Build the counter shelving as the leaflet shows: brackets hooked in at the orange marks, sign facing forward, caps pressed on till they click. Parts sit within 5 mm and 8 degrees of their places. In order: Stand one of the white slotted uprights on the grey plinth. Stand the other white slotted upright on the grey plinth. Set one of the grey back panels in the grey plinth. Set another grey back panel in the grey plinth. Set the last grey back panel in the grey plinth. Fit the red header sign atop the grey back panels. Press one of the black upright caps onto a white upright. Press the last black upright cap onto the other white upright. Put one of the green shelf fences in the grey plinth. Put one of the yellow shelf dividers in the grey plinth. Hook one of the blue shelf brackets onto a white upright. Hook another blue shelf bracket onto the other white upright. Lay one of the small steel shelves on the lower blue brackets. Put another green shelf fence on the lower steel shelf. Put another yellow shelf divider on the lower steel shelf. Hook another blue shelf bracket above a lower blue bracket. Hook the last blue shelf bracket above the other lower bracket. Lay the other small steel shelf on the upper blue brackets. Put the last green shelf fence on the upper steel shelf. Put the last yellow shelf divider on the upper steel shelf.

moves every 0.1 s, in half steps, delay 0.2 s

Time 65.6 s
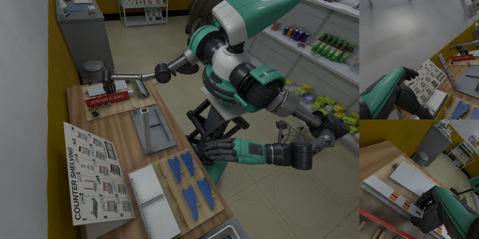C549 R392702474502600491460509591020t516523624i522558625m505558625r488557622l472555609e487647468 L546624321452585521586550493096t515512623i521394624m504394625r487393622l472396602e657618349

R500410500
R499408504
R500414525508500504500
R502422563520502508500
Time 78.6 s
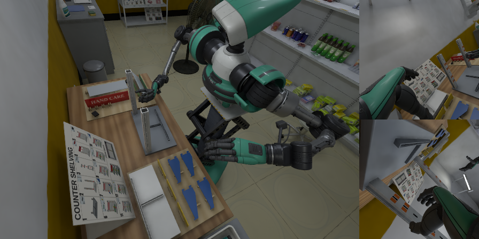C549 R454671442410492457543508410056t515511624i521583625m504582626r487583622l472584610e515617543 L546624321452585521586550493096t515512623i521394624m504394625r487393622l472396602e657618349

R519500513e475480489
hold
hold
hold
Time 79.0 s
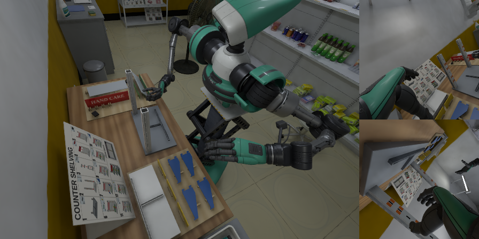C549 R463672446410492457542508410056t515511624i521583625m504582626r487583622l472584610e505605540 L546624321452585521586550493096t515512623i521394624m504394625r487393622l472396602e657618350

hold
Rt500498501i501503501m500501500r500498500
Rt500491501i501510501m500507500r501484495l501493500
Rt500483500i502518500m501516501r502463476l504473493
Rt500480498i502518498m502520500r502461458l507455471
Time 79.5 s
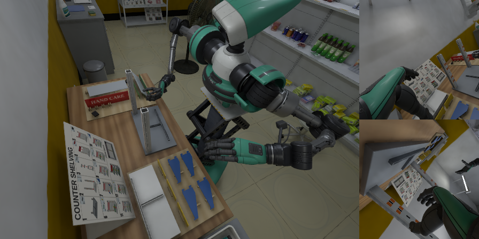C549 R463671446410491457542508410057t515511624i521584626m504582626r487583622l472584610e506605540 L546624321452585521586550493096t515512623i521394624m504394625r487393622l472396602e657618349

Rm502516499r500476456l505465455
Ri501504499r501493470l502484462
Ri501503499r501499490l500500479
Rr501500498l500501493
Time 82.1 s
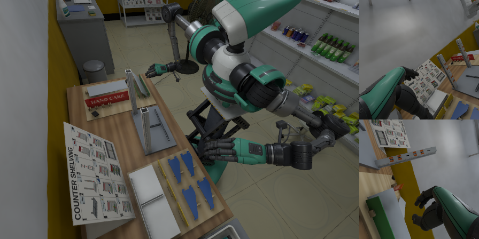C549 R459678503420560505450439438021t515529624i523565625m506566625r490540566l479540559e495582529 L546623321452585521586550493096t515512623i521394624m504394625r487393622l472396602e657618349

R479532549477522476500
R480540522t500499500
R484534501
R492520494r500500499
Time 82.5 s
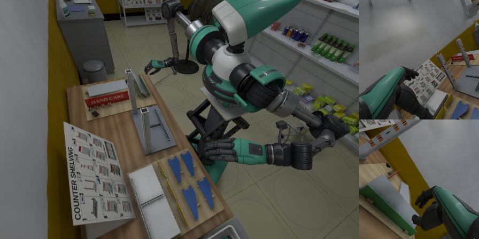C549 R457683517436577504428442462023t515528624i523567625m506566626r490540567l478539560e495578527 L546624321452585521586550493096t515512623i521394624m504394625r487393622l472396602e657618349

hold
hold
hold
R500500500499500498500
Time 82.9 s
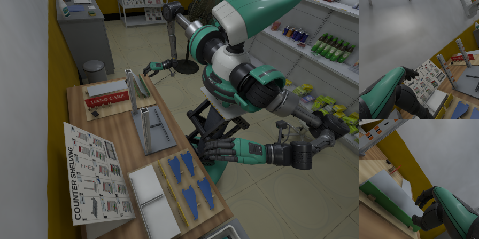C549 R454687517437578504426443464024t515527624i523567625m506566626r490540566l478539560e496581530 L546624321452585521586550493096t515512623i521394624m504394625r487393622l472396602e657618349

Rt500502500i500499500m500497499
R485494507506506504500i500501500m500498499
R468486513513516513500t501510498i500497499m500495498r500500499l501500499
R443476519522526520500t500502500i500497500m500499500r500500501e504506505
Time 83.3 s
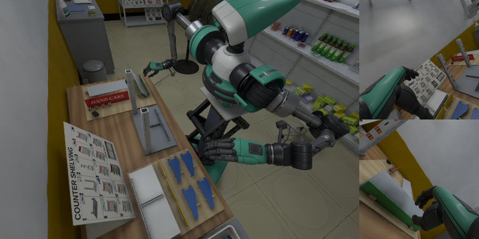C549 R454687517438578504426443464022t515528624i523566625m506565625r490540566l478539560e496581529 L546624321452585521586550493096t515512623i521394624m504394625r487393622l472396602e657618349

R424470525528534527500t501505499i500498500m500498500r500500499e509516514
R414466533533540529500t500497501i500502501m500501501r500500501e511528520
R411464538534544527500t500499500i500501500e517540526
R422466543534550518500t500507498i500496499m500497499r500500499l500500499e516544524
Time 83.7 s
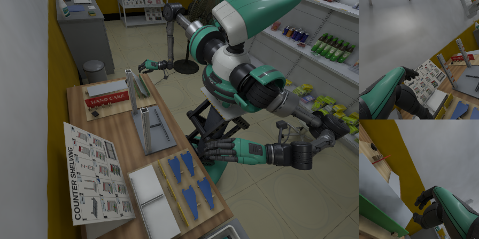C549 R441682523430566529428437469015t515534624i523564625m506562625r490540566l479539559e497582531 L546624321452585521586550493096t515512623i521394624m504394625r487393622l472396602e657618349

R430468544530556509500t500499500i500497500m500500501r500501500l500500501e519550525
R445470544525560498500m500501501r500501500l500500501e515550520
R458476544520560489500m500502501r500500501
R473486539511558477500
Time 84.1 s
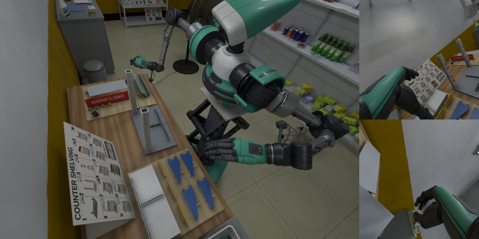C549 R426674533442549565426436482012t515535623i524562625m506562625r490540566l479539559e500591536 L546623321452585521586550493096t515512623i521394624m504394625r487393622l472396602e657618349

R480494530503554470500
R490502520493548460500
R499512511487542454500
R503516495479530450500
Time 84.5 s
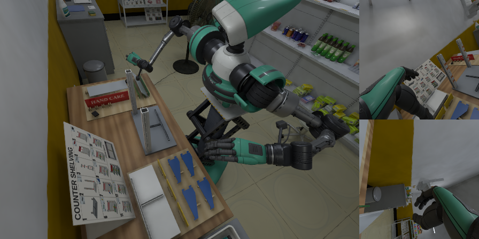C549 R422672542481551584414450511016t515531624i524562625m506563626r490540566l479539560e506605540 L546624321452585521586550493096t515512623i521394624m504394625r487393622l472396602e657618349

R505520484472522448500
R505518471466510450500
R506520462462502449500
R506518454459494453500
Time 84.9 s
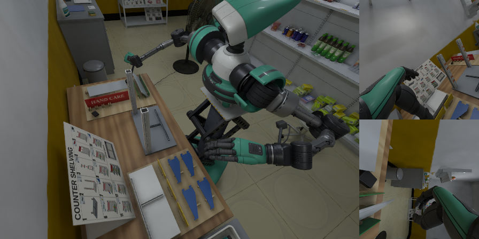C549 R425676541519564574407487535016t515531624i524562625m506563626r490540566l479539560e509622539 L546624321452585521586550493096t515512623i521394624m504394625r487393622l472396602e657618349

R504516448456490456500
R504512442453484461500
R501510439453478465500
R499504435453474472500
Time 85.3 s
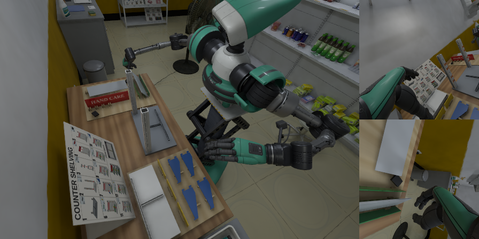C549 R426680530538574555408527528016t515531624i524562625m506563626r490540566l479539560e506627535 L546624321452585521586550493096t515512623i521394624m504394625r487393622l472396602e657618349

R497500435452470476500
R496498436451470480500
R496498438454470482500
R503508444457472485500
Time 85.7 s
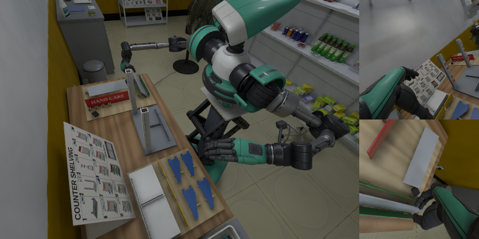C549 R426681516545581538413549496016t515531624i524562625m506563626r490540566l479539560e504630532 L546624321452585521586550493096t515512623i521394624m504394625r487393622l472396602e657618349

R511518456462474487500
R520530477476484491500
R525534498490494495500
R519526506497500499500
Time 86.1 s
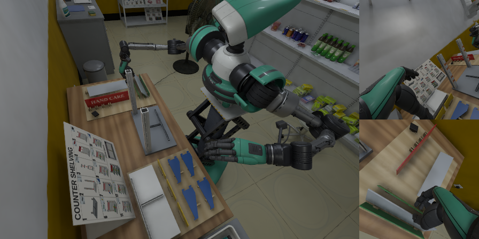C549 R427684505547585523422552465016t515531624i524562625m506563626r490540566l479539560e502634529 L546624321452585521586550493096t515512623i521394624m504394625r487393622l472396602e657618349

hold
hold
R500500500
hold
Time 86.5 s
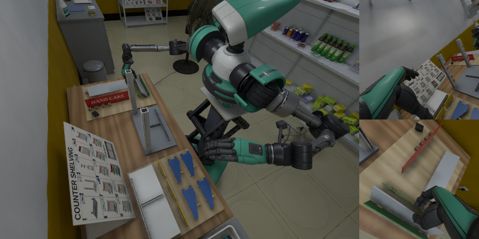C549 R430688506548585522423552463016t515531624i524562625m506563626r490540566l479539560e505636530 L546624321452585521586550493096t515512623i521394624m504394625r487393622l472396602e657618349

R509512503499502503500
R518524504498502507500
R523530507
R520528508
R513520506
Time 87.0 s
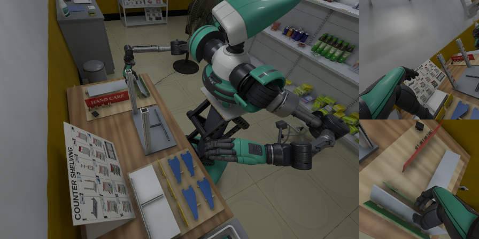C549 R433691506545587521421550464016t515531624i524562625m506563626r490540566l479539560e508636531 L546624321452585521586550493096t515512623i521394624m504394625r487393622l472396602e657618349

hold
hold
hold
Rt500501500i500499500m500497499
Rt500504500i500495500m500494499
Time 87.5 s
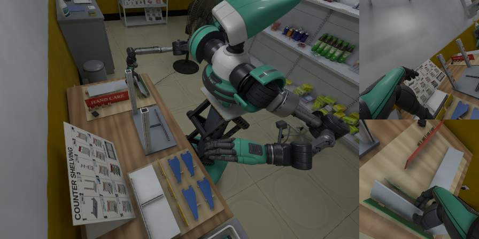C549 R435694507545587521421550464016t515531624i524562625m506563626r490540566l479539560e511637533 L546624321452585521586550493096t515512623i521394624m504394625r487393622l472396602e657618349

hold
Rt500504500i500495500m500495500
Rt500503500i500495500m500496500
Rt500503500i500495500m500496500
Rt500503500i500495500m500496500
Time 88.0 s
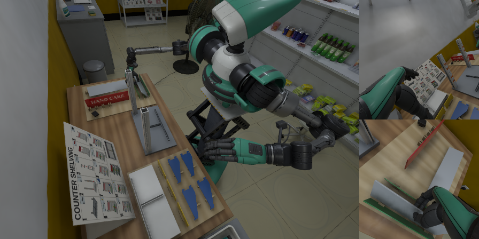C549 R435694507545587521421550464007t515535624i524558625m506557625r490540566l479539560e511637533 L546624321452585521586550493096t515512623i521394624m504394625r487393622l472396602e657618349

Rt500504500i500496500m500501500
Rt500505499i499497499m500498499r500500499l500500499
Rt501511496i498495497m500495497r500500497l500500498
Rt502517493i497491496m499491496l501500497
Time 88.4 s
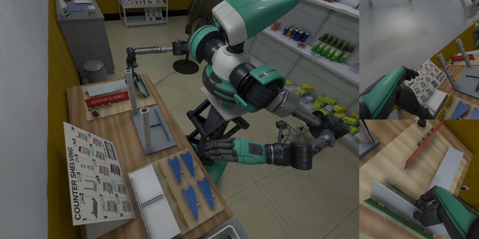C549 R435694507545587521421550464002t515537625i524553626m506554625r490540566l479539560e511637533 L546624321452585521586550493096t515512623i521394624m504394625r487393622l472396602e657618349

Ri498491496m499492496r500500497
Rt502517493i498490496m499491496r500500497l501501497
Rr500500497
Rr500500497l500500498
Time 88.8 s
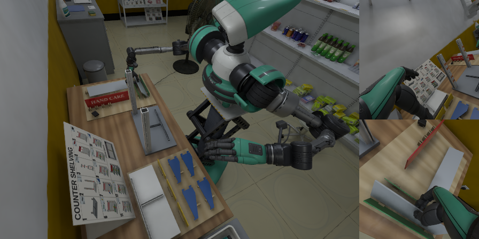C549 R435694507545587521421550464000t515539624i523553625m506553625r490540563l479539557e511637533 L546624321452585521586550493096t515512623i521394624m504394625r487393622l472396602e657618349

R500498500r500500497l500500498
R495480497
R488458496r500501497l500501498
R480436492
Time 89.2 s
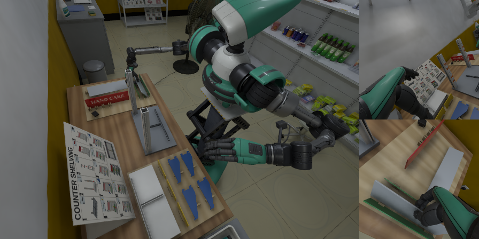C549 R435694507545587521421550464000t515539624i523553625m506553625r490540560l479540554e511637533 L546624321452585521586550493096t515512623i521394624m504394625r487393622l472396602e657618349

R479426488500502500500
R480418484r499501499l500501499
R485412475499500503500
R496406461497500505500e482472502
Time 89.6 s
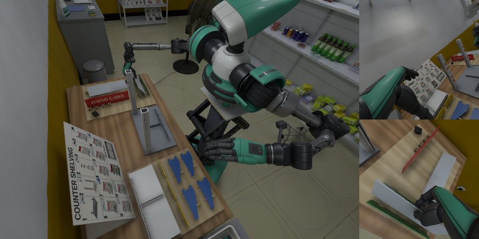C549 R432683506545587521421550464000t515539624i523553625m506553625r491541557l479541552e507634533 L546624321452585521586550493096t515512623i521394624m504394625r487393622l472396602e657618349

R508404449496500508500r500501499
R516404440494500508500
R520404439494500508500
R518404439494502508500e482464502
